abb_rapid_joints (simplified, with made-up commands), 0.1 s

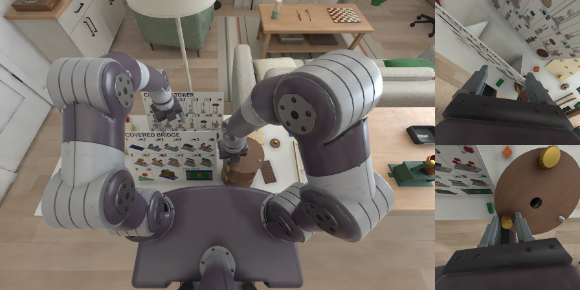R joints -34 -1 35 124 0 23 -156, 270 -50 1009, 0 0 -100, 17 -99 0, 33. L joints -1 1 49 86 0 44 -148, 417 184 1036, -1 0 -100, 53 -85 0, 80. Torso joints 773. Base. Head 0 62. Camera 6 0 1630, 47 0 -88, 0 -100 0
T_ROB_R: MoveAbsJ [-33.6,-1.3,34.6,123.6,-0.4,22.9,-155.6], v10, fine, tool0;
T_ROB_R: g_MoveTo 33.5;
T_ROB_L: MoveAbsJ [-0.7,0.6,49.3,86.2,0.3,44.3,-147.7], v10, fine, tool0;
T_ROB_L: g_MoveTo 79.8;
Set_torso [772.9];
Set_base [0.0,0.0,0.0];
Set_head [-0.1,62.1];

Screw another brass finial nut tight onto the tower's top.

T_ROB_R: MoveAbsJ [-33.3,-1.4,34.7,123.8,0.4,22.5,-167.4], v20, fine, tool0;
Set_base [0.0,-0.1,0.0];
